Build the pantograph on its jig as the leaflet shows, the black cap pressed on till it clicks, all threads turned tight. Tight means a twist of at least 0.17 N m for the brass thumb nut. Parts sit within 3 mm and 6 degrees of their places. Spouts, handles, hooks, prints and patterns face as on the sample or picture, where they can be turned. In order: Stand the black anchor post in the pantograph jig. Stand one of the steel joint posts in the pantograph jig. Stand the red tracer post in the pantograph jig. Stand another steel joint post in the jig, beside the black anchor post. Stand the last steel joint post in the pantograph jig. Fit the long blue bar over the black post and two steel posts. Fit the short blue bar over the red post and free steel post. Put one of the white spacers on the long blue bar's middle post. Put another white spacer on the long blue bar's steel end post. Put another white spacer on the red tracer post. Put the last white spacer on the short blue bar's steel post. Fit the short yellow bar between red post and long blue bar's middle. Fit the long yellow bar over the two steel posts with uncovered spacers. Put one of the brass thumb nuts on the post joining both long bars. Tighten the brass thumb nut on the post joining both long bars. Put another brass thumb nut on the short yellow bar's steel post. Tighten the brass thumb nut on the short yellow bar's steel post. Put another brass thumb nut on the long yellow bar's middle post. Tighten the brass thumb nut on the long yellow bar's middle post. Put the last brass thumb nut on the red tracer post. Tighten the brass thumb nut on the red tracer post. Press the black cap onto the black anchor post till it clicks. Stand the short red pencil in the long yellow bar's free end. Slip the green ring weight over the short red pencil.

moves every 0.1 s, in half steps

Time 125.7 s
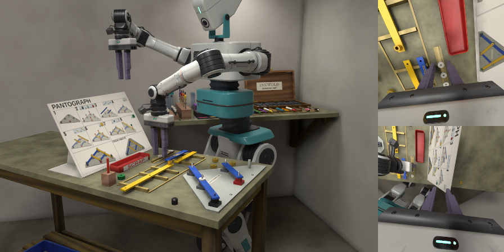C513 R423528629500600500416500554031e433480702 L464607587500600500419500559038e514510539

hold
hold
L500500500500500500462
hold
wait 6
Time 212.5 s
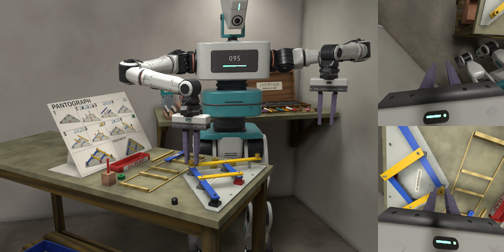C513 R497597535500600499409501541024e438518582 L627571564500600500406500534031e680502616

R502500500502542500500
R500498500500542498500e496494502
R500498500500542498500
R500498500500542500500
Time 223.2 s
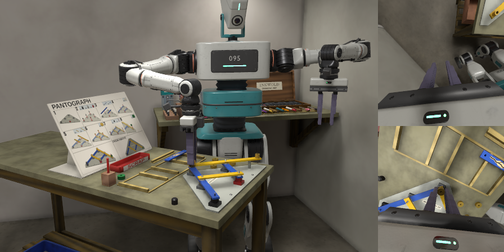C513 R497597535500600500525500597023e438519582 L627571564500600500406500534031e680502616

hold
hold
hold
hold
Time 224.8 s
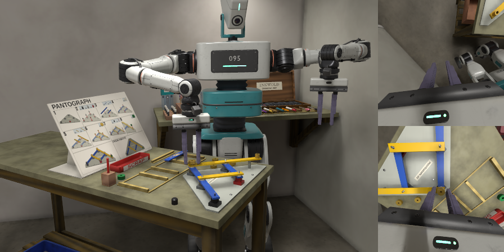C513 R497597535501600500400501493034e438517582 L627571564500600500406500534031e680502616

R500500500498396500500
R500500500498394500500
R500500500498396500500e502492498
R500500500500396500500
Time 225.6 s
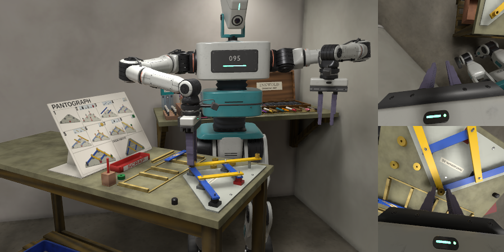C513 R497597535501600500476500403034e438516581 L627571564500600500406500534031e680502616

R500500500500502500466
R500500500500502500500
hold
hold
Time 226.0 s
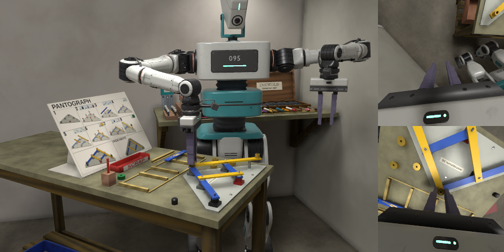C513 R497597535501600500476500403023e438516581 L627571564500600500406500534031e680502616

hold
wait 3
R500500500500544500500
R500500500500590500500
R500500500500606500500
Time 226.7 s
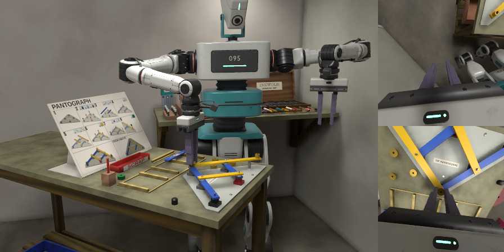C513 R497597535500600500446500416023e438517581 L627571564500600500406500534031e680502616

R500500500500606498500e500500500
R500500500500606498500
R500500500502606500500
R500500500502608500500
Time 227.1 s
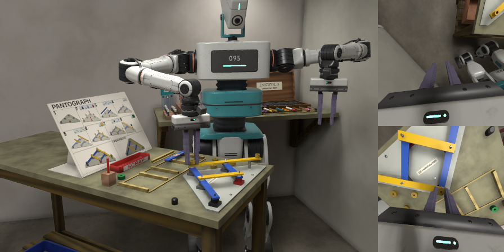C513 R497597535501600500402501480023e438517582 L627571564500600500406500534031e680502616

R500500500500604500500
R500500500500580500500e500500500
R500500500500556500500
R500500500500544500500
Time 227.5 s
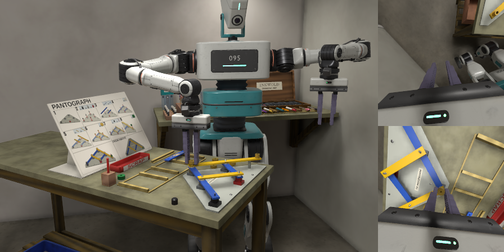C513 R497597535500600499409501541023e438518582 L627571564500600500406500534031e680502616

R500500500500542500500
R500500500502542498500
R500500500502542498500
R500500500500542500500
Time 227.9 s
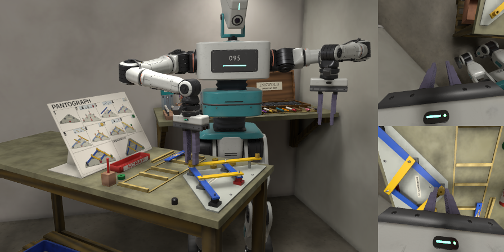C513 R497597535501600500426501567023e438518582 L627571564500600500406500534031e680502616

R500500500500540500500
R500500500500530500500
R500500500500520500500e502496498
R500500500500514500500
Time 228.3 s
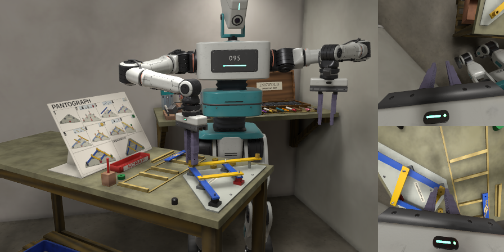C513 R497597535500600499444501583023e438518582 L627571564500600500406500534031e680502616

R500500500500514500500
R500500500500514498500
R500500500500512498500
R500500500500508500500
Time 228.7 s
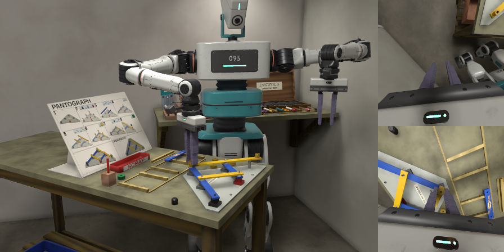C513 R497597535501600499453501588023e438518582 L627571564500600500406500534031e680502616

hold
hold
R500500500500518498500
R500500500500538498500
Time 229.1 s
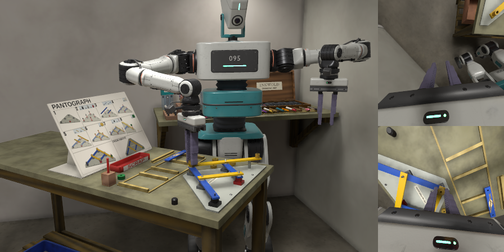C513 R497597535500600499455501589023e438518582 L627571564500600500406500534031e680502616

R500500500502546500500
R500500500502544500500
R500500500500526500500
hold
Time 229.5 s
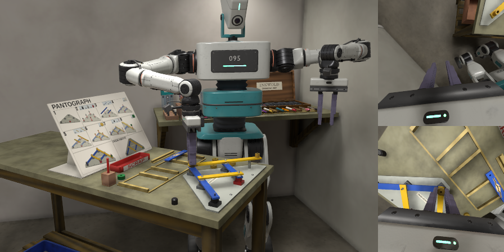C513 R497597535500600500486501599023e438519582 L627571564500600500406500534031e680502616

R500500500500502500500
hold
hold
R500500500500518498500
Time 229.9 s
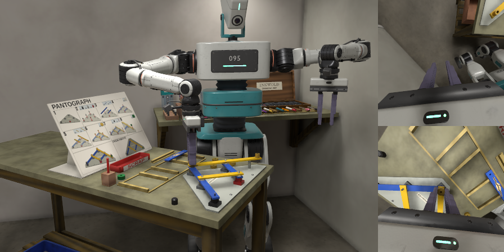C513 R497597535500600500487501599023e438519582 L627571564500600500406500534031e680502616

R500500500500538498500
R500500500500546500500e502496498
R500500500500542500500
R500500500500526500500
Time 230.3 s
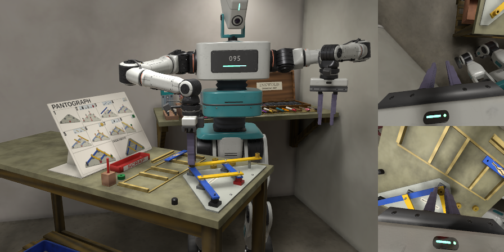C513 R497597535500600499517501598023e438519582 L627571564500600500406500534031e680503616

hold
hold
R500500500500500498511
hold
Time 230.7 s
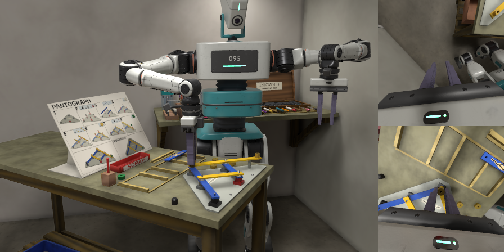C513 R497597535501600499521500598023e438519582 L627571564500600500406500534031e680502616

hold
R502500500500500500500
hold
R500500500
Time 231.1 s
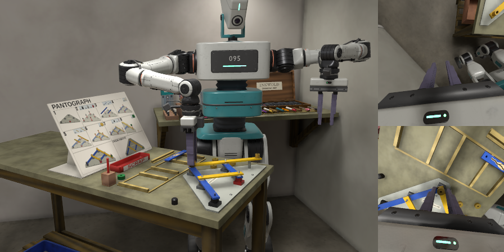C513 R497597535501600499521500598034e438519582 L627571564500600500406500534031e680502616

hold
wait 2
R500500500500456500500
R500500500500414500500
R500500500500398500500
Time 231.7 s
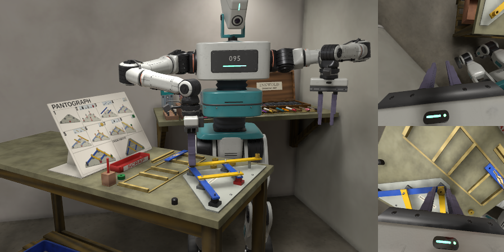C513 R497597535501600500499500600034e438519582 L627571564500600500406500534031e680502616

R500500500498396500500
R500500500498396500500e502492498
R500500500498396502500
R500498500498396500500
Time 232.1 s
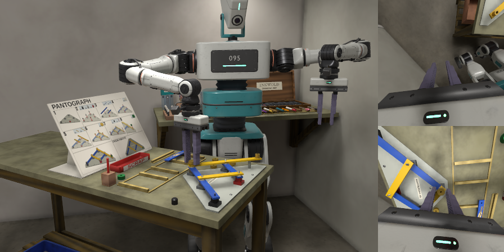C513 R497597535501600499423501563034e438518582 L627571564500600500406500534031e680502616

R500500500500396500500
R500500500500396500500
R500500500500396500500
R500500500498396500500e498490500
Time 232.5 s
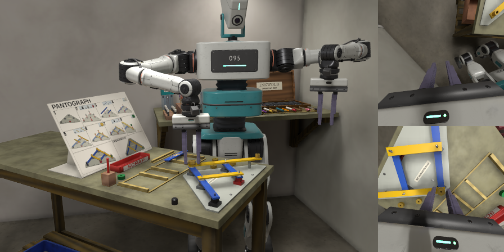C513 R497597535501600500400501490034e438518582 L627571564500600500406500534031e680502616

R500500500498396500500
R500500500498396500500
R500500500500396500500
R500500500500396502500
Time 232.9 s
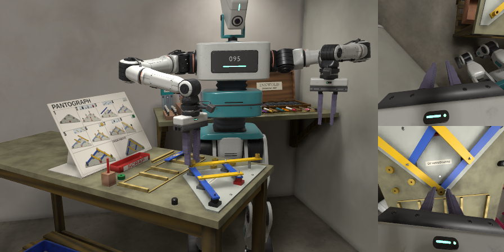C513 R497597535501600499429500429034e438516581 L627571564500600500406500534031e680503616

R500500500500402502500
R500500500500438500500
hold
hold
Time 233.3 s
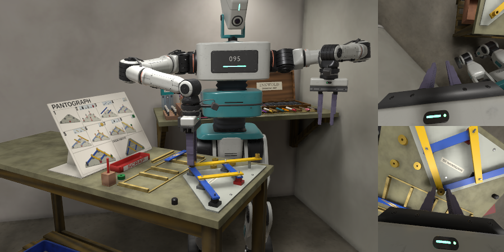C513 R497597535501600500479500402034e438516581 L627571564500600500406500534031e680503616

R500500500500500500466
hold
hold
hold
hold
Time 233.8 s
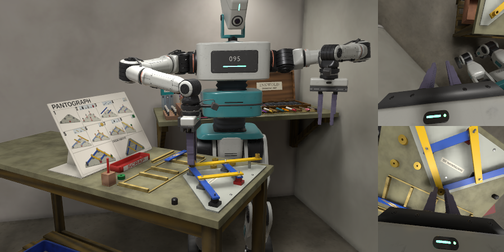C513 R497597535501600500479500402023e438516581 L627571564500600500406500534031e680503616

hold
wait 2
R500500500500546500500
R500500500500592500500e500496500
R500500500500608500500
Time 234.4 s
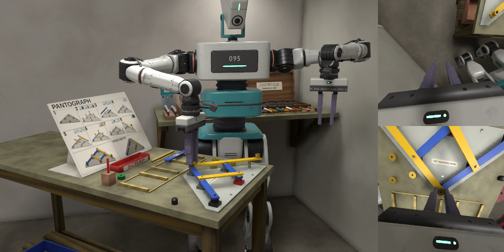C513 R497597535501600500440500420023e438516581 L627571563500600500406500534031e680503616

R500500500500608500500
R500500500500610500500
R500500500500606498500
R500500500500582498500
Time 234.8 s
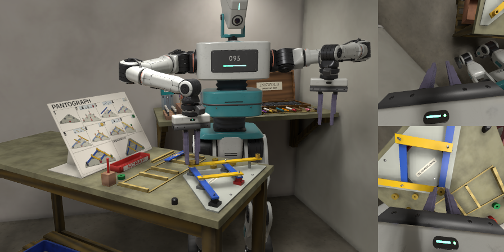C513 R497597535501600499401501484025e438517582 L627571564500600500406500534031e680502616

R500500500502556500500
R500500500502542500500
R500500500500538500500
R500500502500536500500e502494498
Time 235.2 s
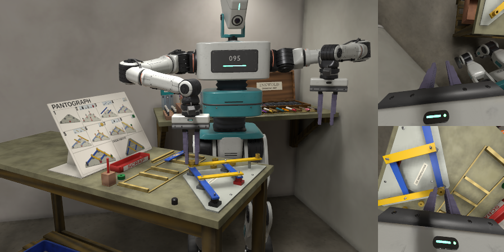C513 R497597535501600500401501513024e438518582 L627571564500600500406500534031e680502616

R500500502500536500500
R500500500500538500500
R500500500500540500500
R500500498500544500500
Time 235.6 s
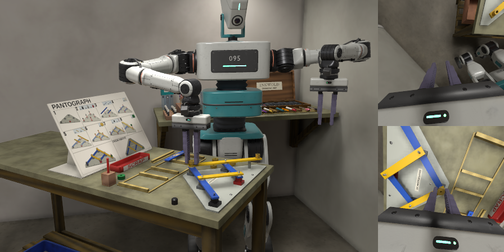C513 R497597535501600499408501539024e438517581 L627571564500600500406500534031e680502616

R500500500500544500500
R500500500500534500500
R500500500500522500500
R500500500500516500500
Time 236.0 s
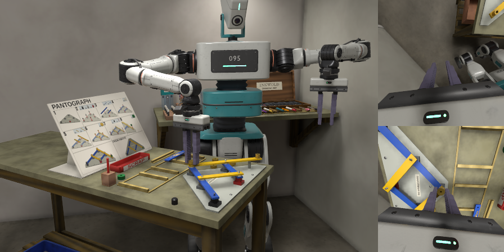C513 R497597535500600499420501560024e438518582 L627571564500600500406500534031e680502616

R500500500500514498500
R500500500500514498500
R500500500500518500500
R500500500500528500500
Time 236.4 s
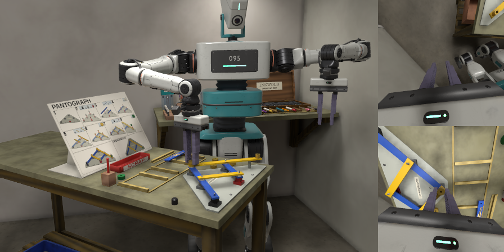C513 R497597535501600499430501571024e438518582 L627571564500600500406500534031e680502616

R500500500500536500500
R500500500500540500500
R500500500502540500500
R500500500500524500500
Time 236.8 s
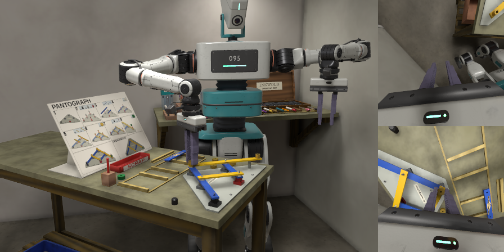C513 R497597535501600500452500588023e438519582 L627571564500600500406500534031e680502616

R500500500500508500500
hold
hold
R500500500500520500500
R500500500500534500500
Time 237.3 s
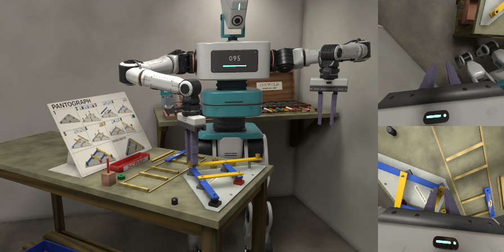C513 R497597535501600500457501590023e438519582 L627571564500600500406500534031e680502616

R500500500500528500500
hold
hold
R500500500500520500500e502494498
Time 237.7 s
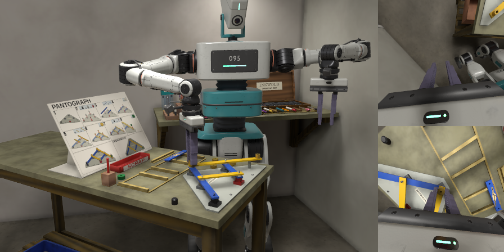C513 R497597535501600500468501595024e438519582 L627571564500600500406500534031e680502616

R500500500500540500500
R498500500500548500500
R498500500500544500500
R500500500500526500500
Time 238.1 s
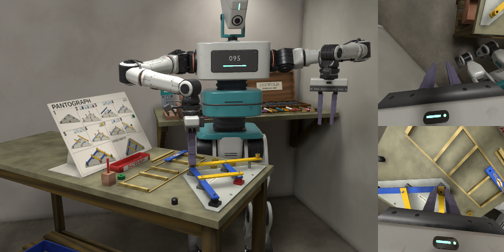C513 R497597535500600499498501600024e438519582 L627571563500600500406500534031e680502616

R500500500500510500500
hold
hold
R500500500500500500510
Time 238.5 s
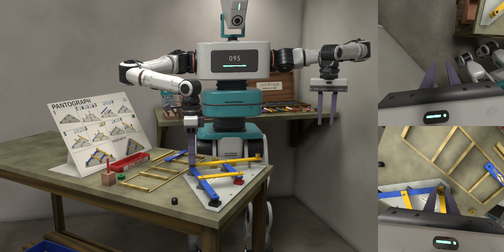C513 R497597535500600499502501600024e438519582 L627571564500600500406500534031e680502616

hold
hold
hold
hold
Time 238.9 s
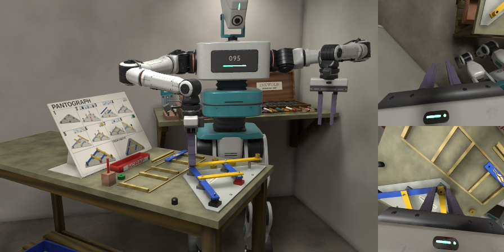C513 R497597535500600499502501600034e438519582 L627571564500600500406500534031e680502616

hold
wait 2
R500500500500458500500
R500500500500416500500
R500500500500400500500
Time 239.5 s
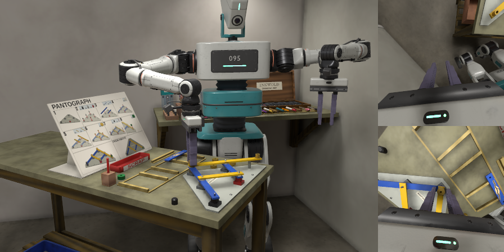C513 R497597535500600500481501598034e438519582 L627571564500600500406500534031e680502616

R500500500500398500500
R500500500500398500500e498490500
R500500500498400500500
R500498500498400500500
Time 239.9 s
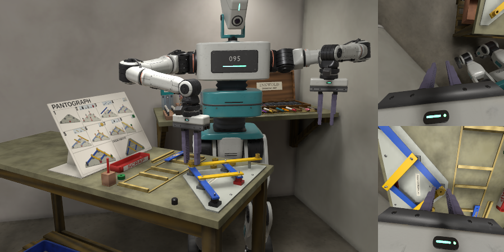C513 R497597535501600499413501550034e438517582 L627571564500600500406500534031e680503616

R500500500500398500500
R500500500500398500500
R500500500500400500500
R500500500498400500500
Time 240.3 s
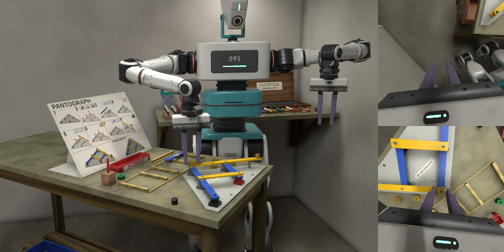C513 R497597535501600500403501477034e438517582 L627571563500600500406500534031e680503616

R500500500498398500500e502490498
R500500500500398500500
R500500500500400500500
R500500500500400500500
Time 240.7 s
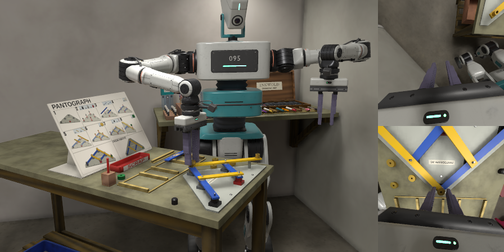C513 R497597535501600500446500416034e438516581 L627571564500600500406500534031e680502616

R500500500498398500500
R500500500498398500500
R500500500500400500500
R500500500500400502500
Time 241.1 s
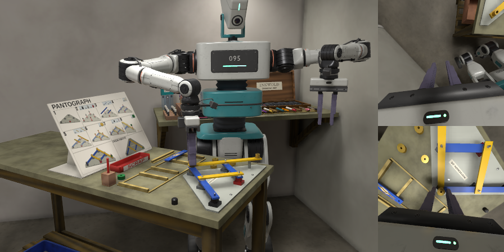C513 R497597535501600500519499402034e438516581 L627571564500600500406500534031e680502616

R500500500498400502500e502490498
R500500500498398500500
R500500500500406500500
R500500500500442500500
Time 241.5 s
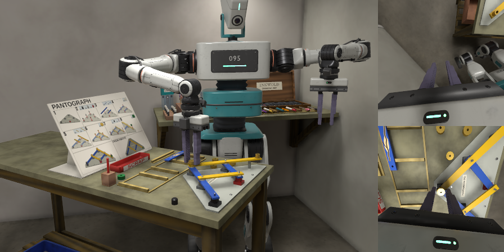C513 R497597535501600499575499434034e438515581 L627571564500600500406500534031e680502616

R500500500500480500500
hold
R500500500500500500466
hold
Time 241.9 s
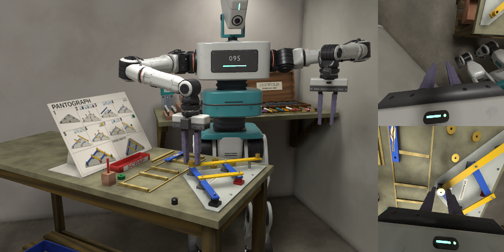C513 R497597535501600499586499448034e438515581 L627571564500600500406500534031e680502616

hold
hold
hold
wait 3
R500500500500516500500
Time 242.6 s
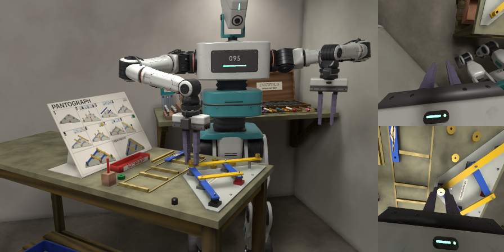C513 R497597535501600499585499447024e438515581 L627571564500600500406500534031e680502616

R500500500500530500500
R500500500500536500500
R500500500500536500500
R500500500500524500500
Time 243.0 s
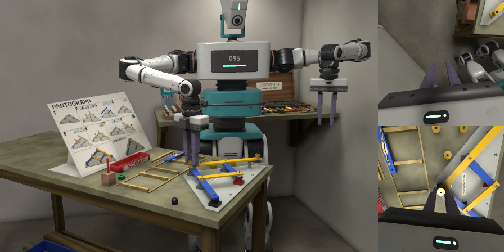C513 R497597535500600499569499428024e438515581 L627571564500600500406500534031e680502616

hold
hold
R500500500500542498500
R500500500502586498500
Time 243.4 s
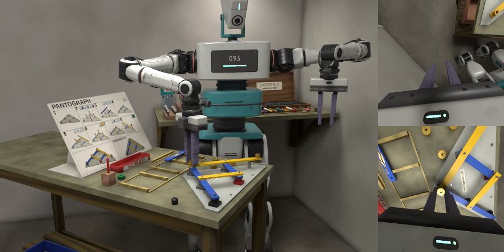C513 R497597535501600499551499414023e438516581 L627571564500600500406500534031e680502616

R500500500502604500500e500500500
R500500500500600500500
R500500500500490500500
hold
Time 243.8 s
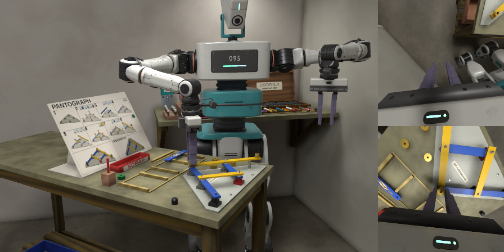C513 R497597535501600500527500404025e438516581 L627571564500600500406500534031e680502616

hold
hold
hold
R500500500500512500500
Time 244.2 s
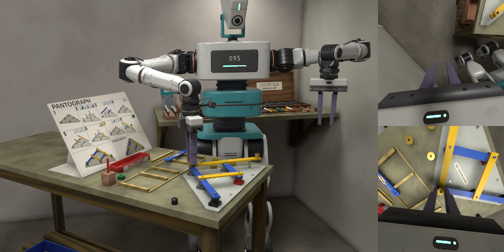C513 R497597535501600500528500404024e438516581 L627571564500600500406500534031e680502616

R500500500500522500500
R500500500500518500500
hold
hold
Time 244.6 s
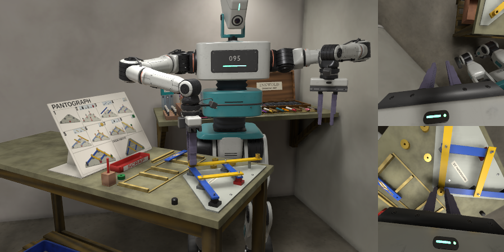C513 R497597535501600500519500402024e438516581 L627571564500600500406500534031e680502616

R500500500500522500500
R500500500500540500500
R500500500500546500500
R500500500500544500500
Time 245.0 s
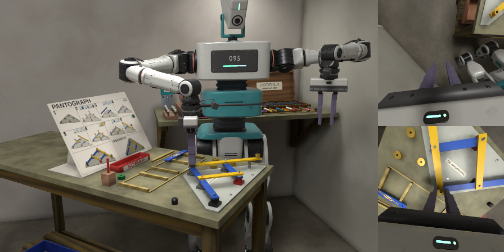C513 R497597535501600500492500400024e438516581 L627571564500600500406500534031e680502616

R500500500500528500500
hold
hold
R500500500500500500511
hold
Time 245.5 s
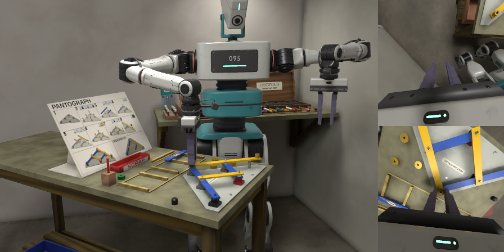C513 R497597535501600500483500401023e438517581 L627571564500600500406500534031e680502616

hold
hold
hold
hold
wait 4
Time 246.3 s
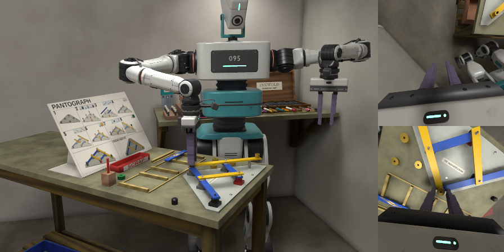C513 R497597535501600500483500401034e438517581 L627571564500600500406500534031e680502616

R500500500500528500500
R500500500500558500500
R500500500500568500500
R500500500502564500500
